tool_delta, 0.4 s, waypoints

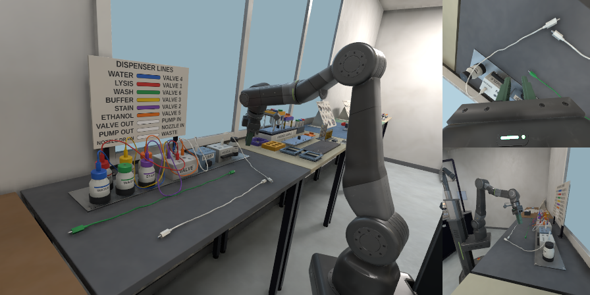R 142 253 1013, -6 93 35, -2 35 -94, 24. Base. Camera 410, 3 28 96, 100 -9 0

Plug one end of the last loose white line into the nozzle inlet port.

R530602481500533452500 B500500500
